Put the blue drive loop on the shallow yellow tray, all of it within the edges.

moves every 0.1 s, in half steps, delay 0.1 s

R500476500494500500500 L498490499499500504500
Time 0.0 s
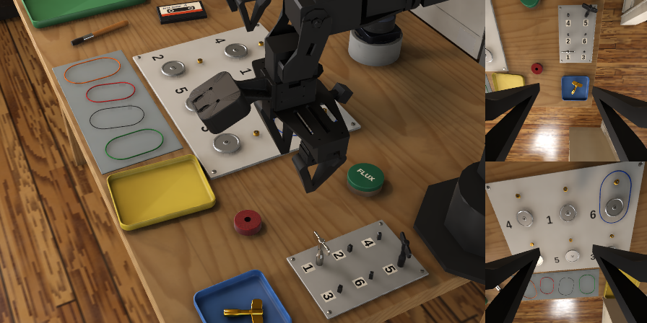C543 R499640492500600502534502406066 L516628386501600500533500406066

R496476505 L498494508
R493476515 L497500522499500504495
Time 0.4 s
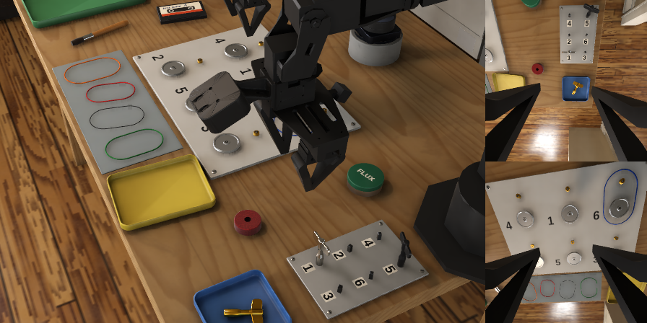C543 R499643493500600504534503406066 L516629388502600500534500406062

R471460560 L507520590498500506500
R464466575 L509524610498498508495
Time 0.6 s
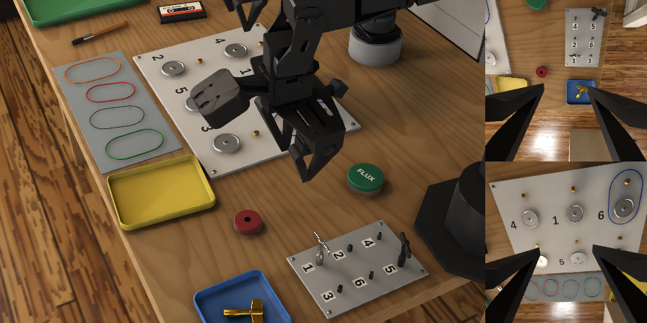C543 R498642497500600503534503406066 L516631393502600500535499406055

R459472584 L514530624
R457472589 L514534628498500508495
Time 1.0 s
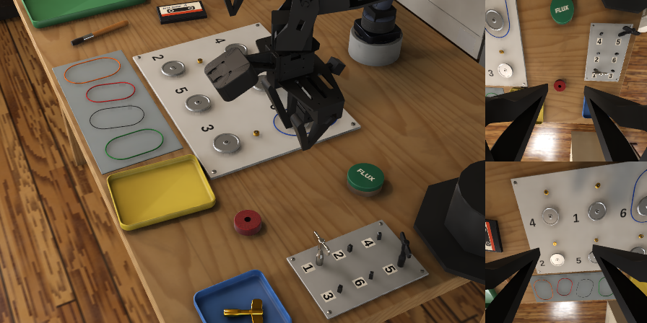C543 R491642510501600503534502406066 L519638413501600499537499407046

R476470564 L511538631500500506500
R483470547 L510544629499500504494
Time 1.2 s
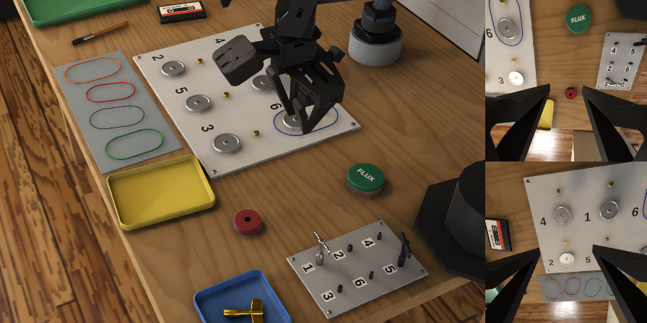C543 R489642516501600502534502406066 L520641424499600499537499407041

R490472531 L508544628499500504500
R495472517 L507542630499500504495
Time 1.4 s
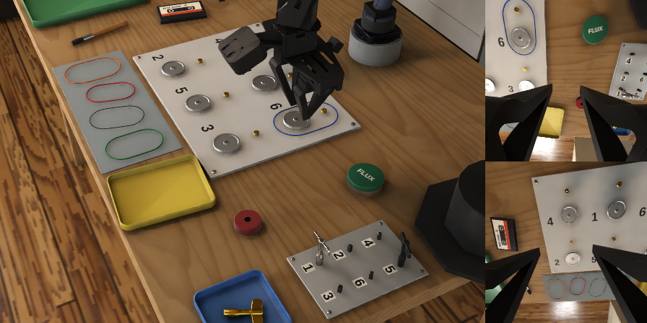C543 R487642520501600502534502406066 L521645434499600498538499408035

L507542632
L502542633500500506495
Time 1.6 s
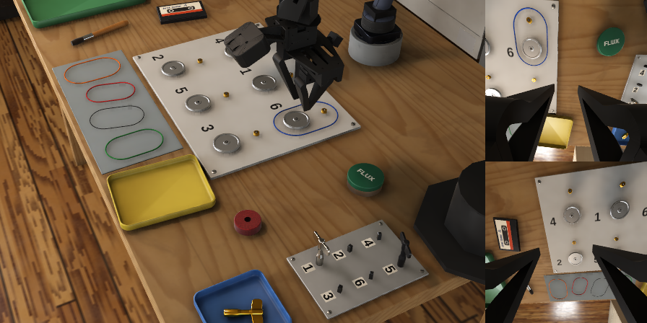C543 R487642521501600502534502406066 L522649444499600497539498408030

L503544631
L502544626502500507497
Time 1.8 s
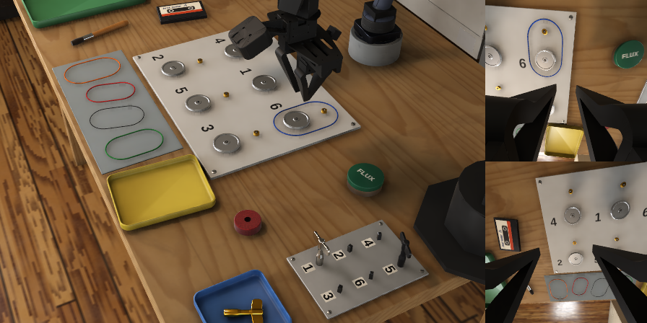C543 R487642522501600503534502406066 L523653455498600496540497408025

L503548618503500505500
L502552606503500505500
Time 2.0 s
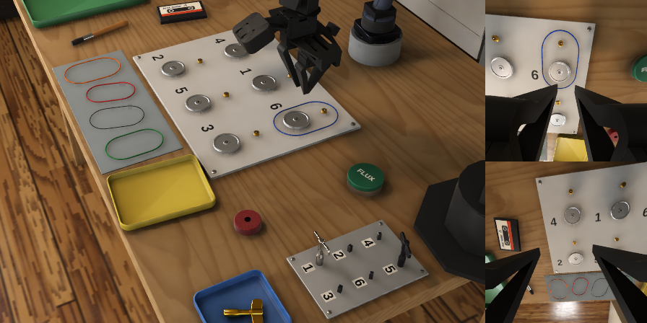C543 R487642522501600503534502406066 L524658464498600496540497408022

L500550586
L497546568503500505500
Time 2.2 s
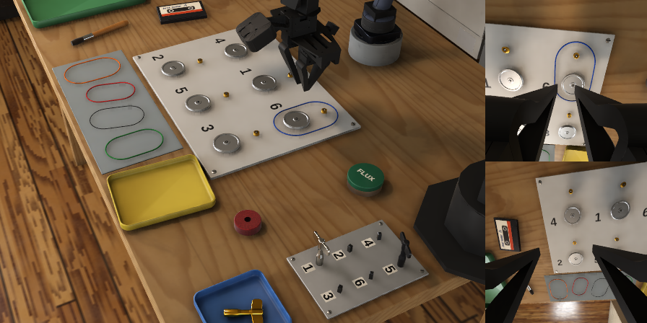C543 R487642522501600503534502406066 L525663472498600496540497409022

L493538548
L492532531
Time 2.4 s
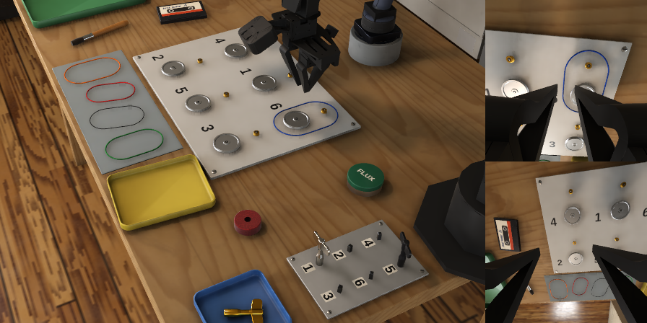C543 R487642522501600503534502406066 L525667477497600496540497409022

L492518518
L492506512
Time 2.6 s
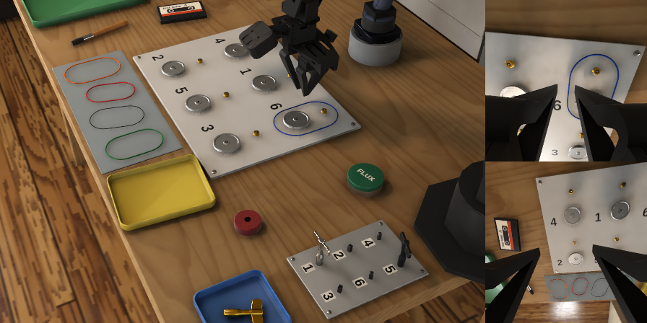C543 R487642522501600503534502406066 L525671479497600496540497408022

hold
hold
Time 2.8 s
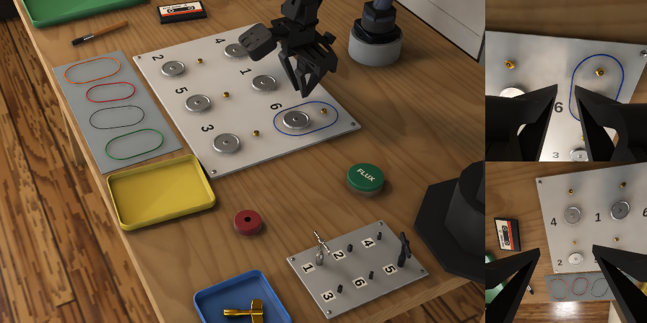C543 R487642522501600503534502406066 L525672479497600496540498409022

hold
L494496505
L493498502
L490500499502500501500
L491504495502502501500
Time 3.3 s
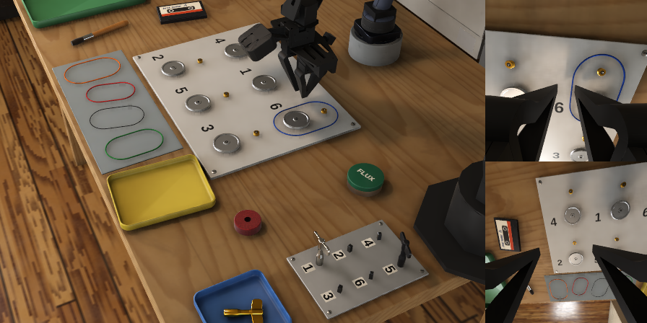C543 R487642522501600503534502406066 L525672479496600496540498408022

L490506493
L492506491
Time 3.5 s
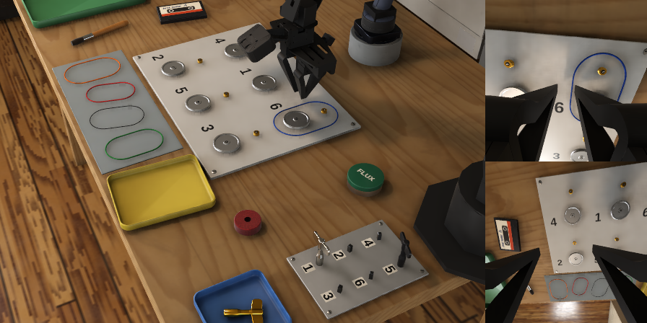C543 R487642522501600503534502406066 L524672479497600496540498408022

L492506491503500499500
L492504491
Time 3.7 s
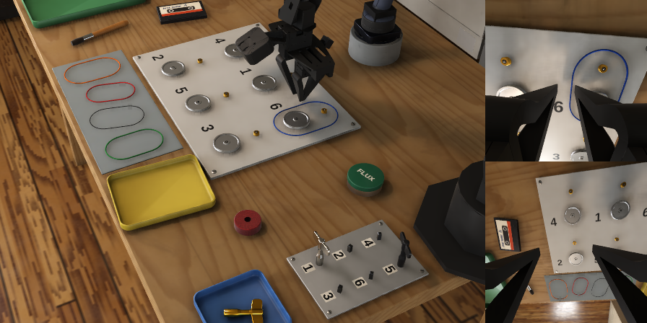C543 R487642522501600503534502406066 L524673478496600497539498408022

L492504491503502499500
L492506491
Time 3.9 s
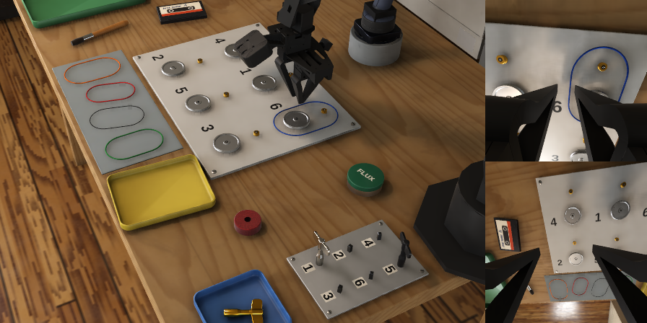C543 R487642522501600503534502406066 L523674477497600497539498408022

L494508494
L495508496
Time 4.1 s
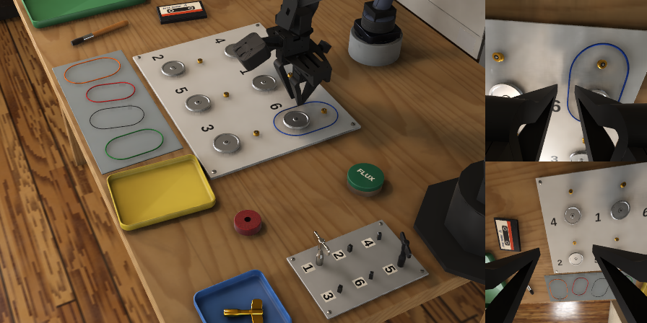C543 R487642522501600503534502406066 L523674477498600497538498408022

L496508499
L497508501
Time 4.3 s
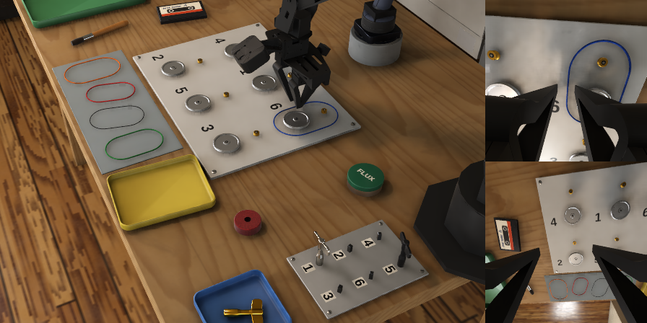C543 R487642522501600503534502406066 L523675476498600497538498408022

L497508501
R499484497496500501500 L494488505503500503497
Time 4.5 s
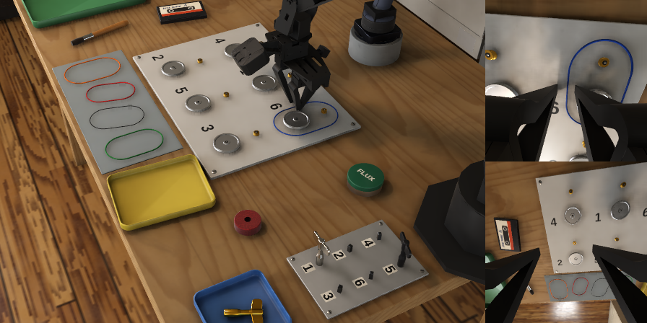C543 R487642522501600503534502406066 L523676476498600497538498408022

L497488503502500501500
hold
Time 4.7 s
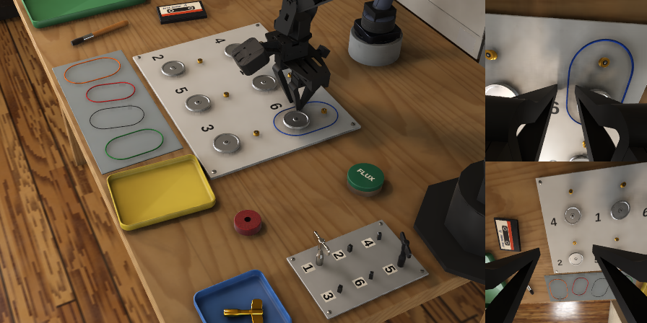C543 R487642522501600503534502406066 L523676476498600497538498408022

hold
hold
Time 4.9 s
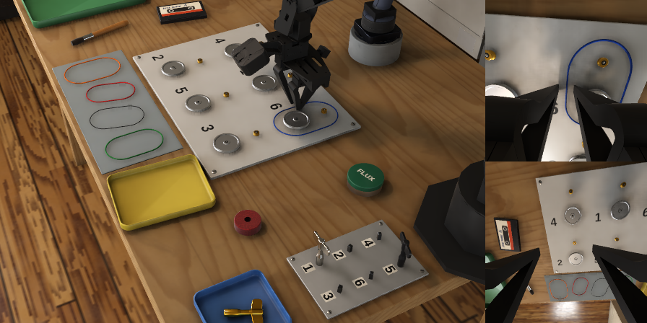C543 R487642522501600503534502406066 L523676476498600497538498408019

hold
L494490505502500501497
L495494503502500501496
hold
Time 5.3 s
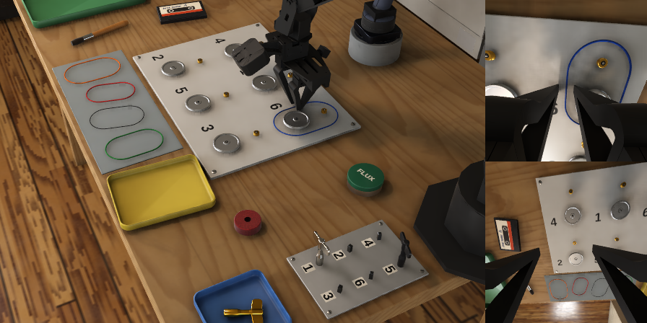C543 R487642522501600503534502406066 L523676476498600497538498408018

L492494504501500503497
hold
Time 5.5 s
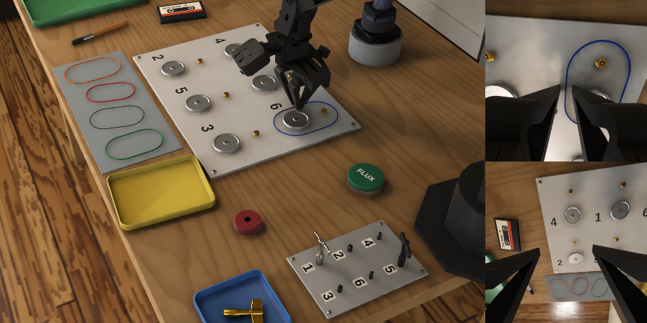C543 R487642522501600503534502406066 L523676476499600497538497408015

L492494504501500503497
hold
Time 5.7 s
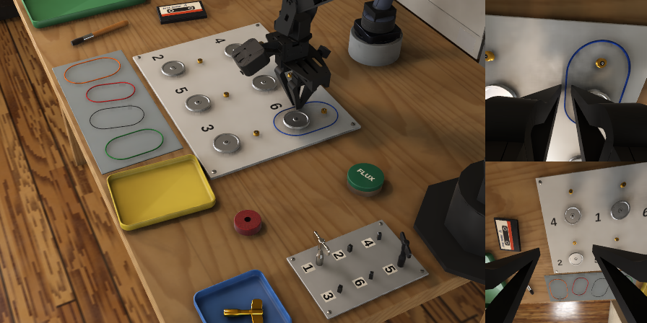C543 R487642522501600503534502406066 L523676476499600497538497408012

L492494506503498503497
hold
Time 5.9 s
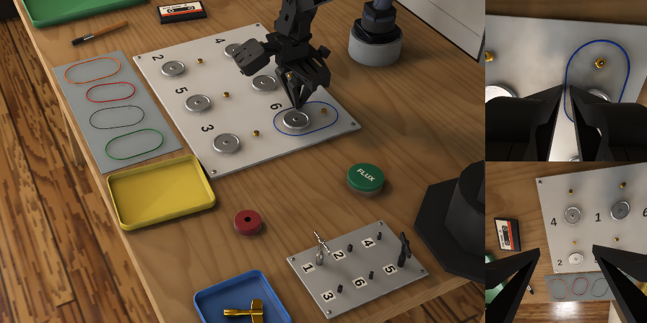C543 R487642522501600503534502406066 L523676475499600496538497408009

hold
L492494506503498503497
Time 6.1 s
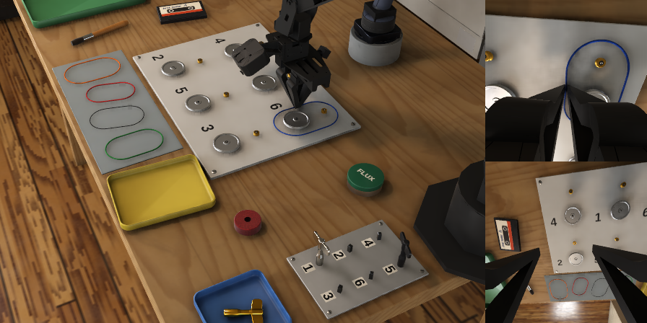C543 R487642522501600503534502406066 L523676475499600496538497408003

L492492506
L493480502
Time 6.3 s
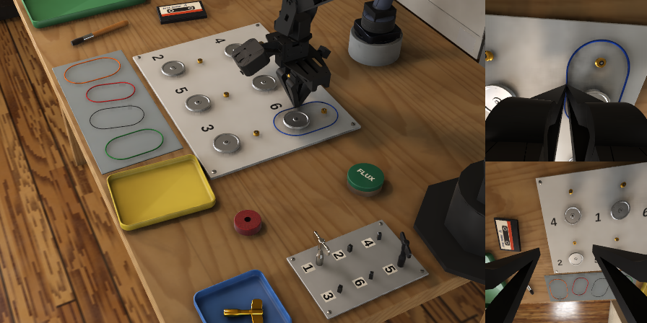C543 R487642522501600503534502406066 L523676475499600496538497408000

L497464497
L502440486
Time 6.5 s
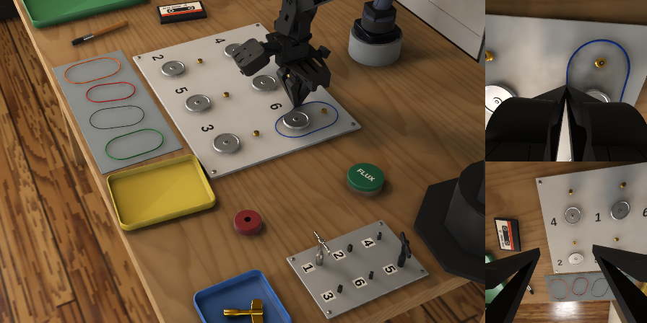C543 R487642522501600503534502406066 L523676475499600496538497408000

L508412473
L515390459
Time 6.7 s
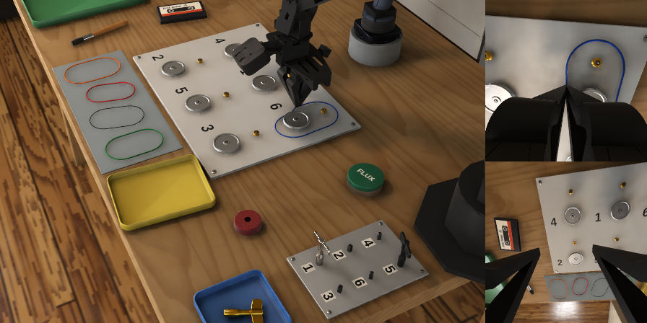C543 R487642522501600503534502406066 L523674474499600496538496408000

L523380446
L522374444
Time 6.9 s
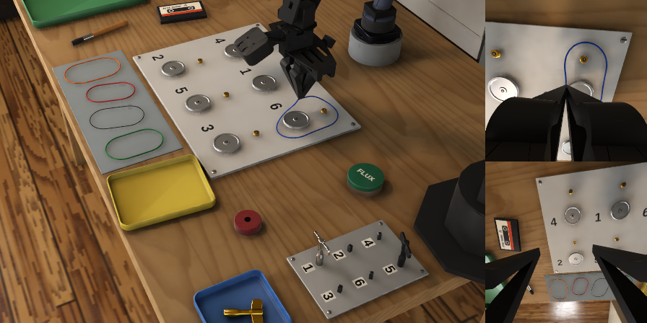C543 R487642522501600503534502406066 L525667472499600496539497408000

L517376447
L500386452
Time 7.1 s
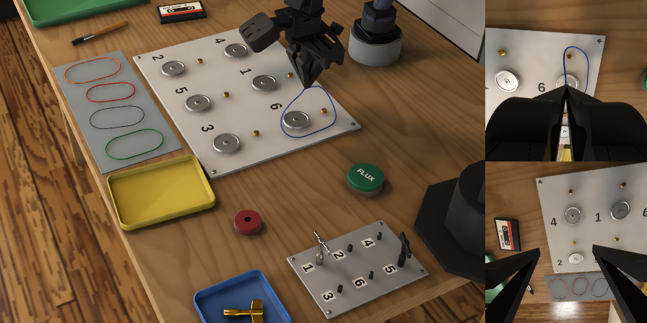C543 R487642522501600503534502406066 L527658467499600496538497408000

L480394458503502503500
L449408461
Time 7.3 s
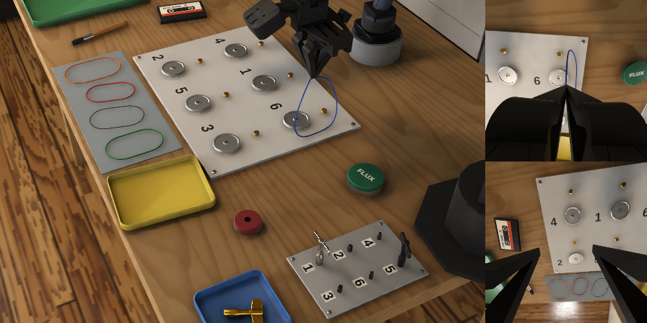C543 R487642522501600503534502406066 L528650463499600496538496408000

L425424458505502504500
L399446454505502504500
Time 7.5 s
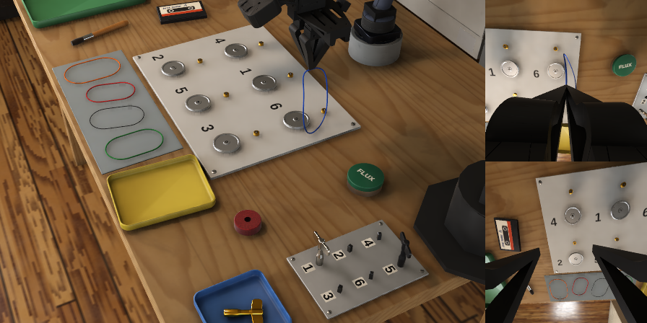C543 R487642522501600503534502406066 L525644459500600495537496407000

L380468450503502503500
L368484446502502501500
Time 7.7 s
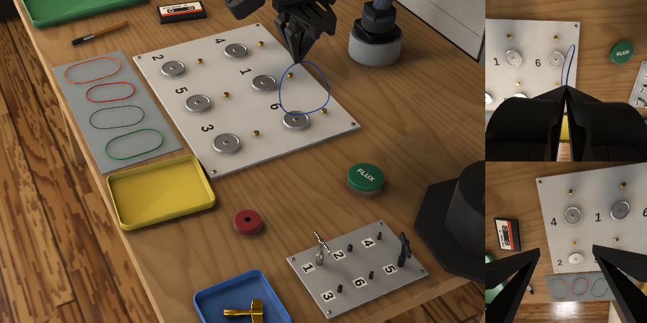C543 R487642522501600503534502406066 L519639456499600497536497407000

L363488442502502501500
L363486442502504501500
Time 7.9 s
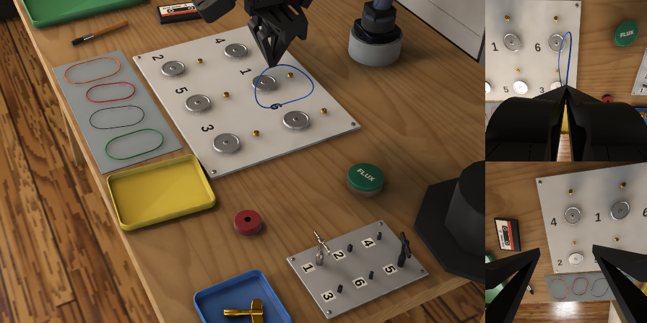C543 R487642522501600503534502406066 L511638453499600497535497406000

L362482444
L362480446501504503500
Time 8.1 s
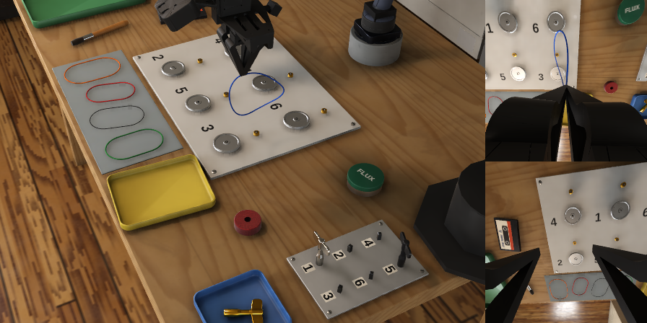C543 R487642522501600503534502406066 L497638447500600497533497406000

L366480447
L378482447501504503500
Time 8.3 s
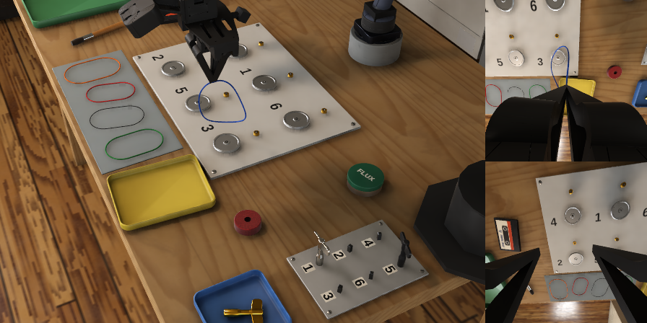C543 R487642522501600503534502406066 L486638442500600497532497405000

L394484450
L416486459
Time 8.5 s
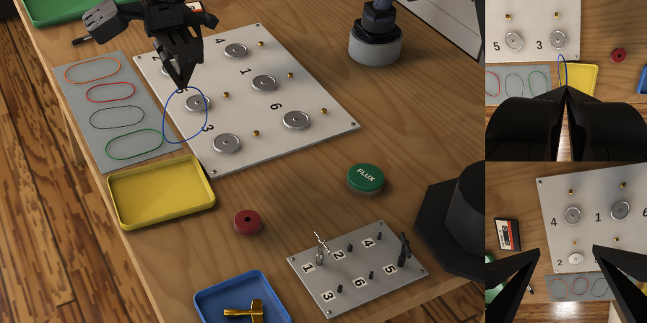C543 R487642522501600503534502406066 L476637438501600497531497405000

L439486468
L462484482501502504500
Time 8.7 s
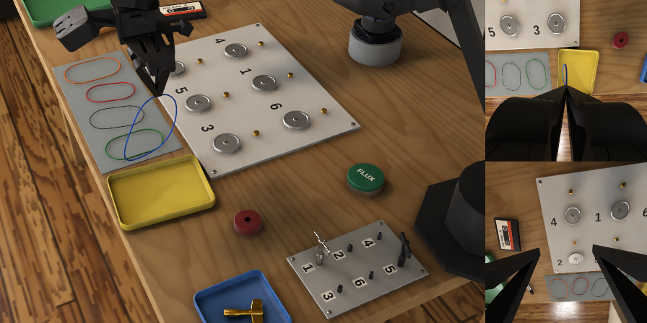C543 R487642522501600503534502406066 L469637434501600497530497405000

hold
L490484499
